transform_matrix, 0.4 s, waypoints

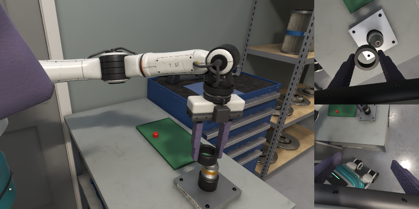R 338 -159 534, 16 39 -90, 42 -86 -30, 128. L 599 163 170, 0 0 -100, 100 9 0, 58. Base. Camera 408 -280 533, 10 90 -43, 99 -9 4
right matrix: 0.892 0.422 0.160 0.338 0.334 -0.856 0.394 -0.159 0.304 -0.298 -0.905 0.534; gripper: 0.128
left matrix: -0.091 0.996 0.000 0.599 0.996 0.091 0.003 0.163 0.003 0.000 -1.000 0.170; gripper: 0.058
base: 0.000 0.000 0.000

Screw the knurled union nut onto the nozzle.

right matrix: 0.892 0.423 0.160 0.338 0.334 -0.856 0.395 -0.159 0.304 -0.298 -0.905 0.534
left matrix: -0.090 0.996 0.003 0.618 0.996 0.090 -0.001 0.181 -0.001 0.003 -1.000 0.167; gripper: 0.048
